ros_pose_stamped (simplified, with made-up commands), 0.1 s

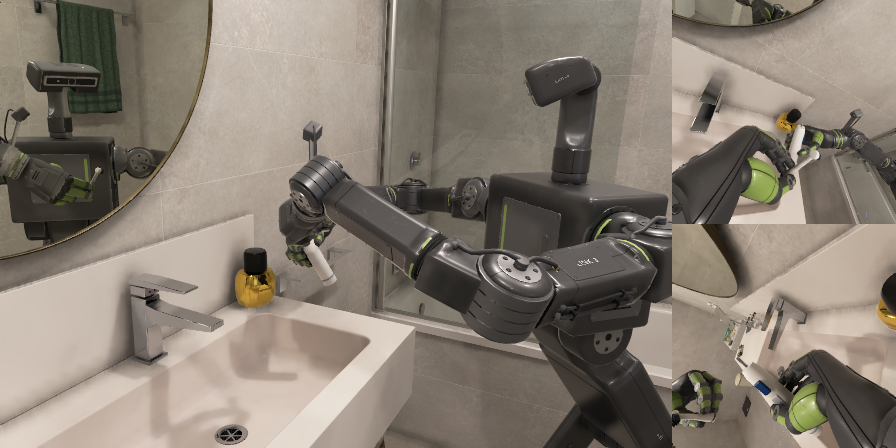R 456 -230 201, 11 99 -10, 87 -14 -48, 20, tips 15 29 124, 21 64 125, 5 64 125, -13 64 122, -28 61 110. L 463 -113 279, -69 -58 -43, -72 62 31, 5, tips 15 -36 124, 24 -56 125, 7 -57 125, -11 -42 56, -22 -42 51. Camera 733 794 509, -30 -92 -24, -95 31 2
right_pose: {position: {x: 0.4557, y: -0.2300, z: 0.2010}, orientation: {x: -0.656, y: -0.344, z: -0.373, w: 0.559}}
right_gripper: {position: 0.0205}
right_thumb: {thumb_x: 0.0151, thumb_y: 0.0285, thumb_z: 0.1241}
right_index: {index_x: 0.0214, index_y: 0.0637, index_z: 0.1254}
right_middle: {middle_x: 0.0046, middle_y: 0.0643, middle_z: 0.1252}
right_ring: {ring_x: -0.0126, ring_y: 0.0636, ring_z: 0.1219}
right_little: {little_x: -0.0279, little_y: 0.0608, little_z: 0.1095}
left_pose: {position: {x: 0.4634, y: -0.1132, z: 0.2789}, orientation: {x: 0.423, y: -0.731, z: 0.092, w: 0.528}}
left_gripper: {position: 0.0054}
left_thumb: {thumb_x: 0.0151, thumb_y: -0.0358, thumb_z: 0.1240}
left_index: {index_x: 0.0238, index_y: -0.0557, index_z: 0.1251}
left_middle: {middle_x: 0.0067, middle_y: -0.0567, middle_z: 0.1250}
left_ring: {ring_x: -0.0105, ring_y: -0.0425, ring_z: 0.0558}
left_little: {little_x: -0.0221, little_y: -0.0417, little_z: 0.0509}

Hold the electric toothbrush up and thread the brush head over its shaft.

right_pose: {position: {x: 0.4384, y: -0.2174, z: 0.1955}, orientation: {x: -0.616, y: -0.378, z: -0.329, w: 0.607}}
right_gripper: {position: 0.0057}
right_thumb: {thumb_x: 0.0147, thumb_y: 0.0425, thumb_z: 0.1201}
right_index: {index_x: 0.0209, index_y: 0.0566, index_z: 0.1232}
right_middle: {middle_x: 0.0048, middle_y: 0.0593, middle_z: 0.1233}
right_ring: {ring_x: -0.0124, ring_y: 0.0618, ring_z: 0.1211}
right_little: {little_x: -0.0278, little_y: 0.0608, little_z: 0.1095}
left_pose: {position: {x: 0.4746, y: -0.1465, z: 0.3036}, orientation: {x: 0.413, y: -0.694, z: 0.103, w: 0.581}}
left_gripper: {position: 0.0000}
left_thumb: {thumb_x: 0.0160, thumb_y: -0.0492, thumb_z: 0.1195}
left_index: {index_x: 0.0220, index_y: -0.0502, index_z: 0.1231}
left_middle: {middle_x: 0.0063, middle_y: -0.0501, middle_z: 0.1221}
left_ring: {ring_x: -0.0108, ring_y: -0.0427, ring_z: 0.0556}
left_little: {little_x: -0.0216, little_y: -0.0417, little_z: 0.0508}
